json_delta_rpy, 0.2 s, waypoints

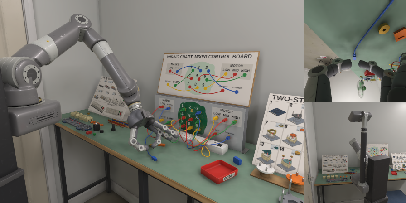R 308 -400 40, -25 -49 -83, 82 -56 8, 16, tips 0 -21 157, 30 125 156, 0 19 160, -30 125 157. Base. Camera -404 -715 416, 90 39 -22, 39 -92 -1

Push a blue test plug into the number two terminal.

{"arm": {"position": {"x": -3.7, "y": -6.2, "z": -15.1}, "rotation": {"roll": 0.0, "pitch": 0.0, "yaw": 2.5}, "thumb": {"thumb_x": 0.0, "thumb_y": -0.2, "thumb_z": 0.1}, "index": {"index_x": 0.0, "index_y": 0.5, "index_z": -0.3}, "middle": {"middle_x": 0.0, "middle_y": -0.2, "middle_z": -0.1}, "ring": {"ring_x": 0.0, "ring_y": 0.0, "ring_z": -0.1}}, "base": {"forward": 0.3, "left": 0.0, "turn_left": 0.0}}
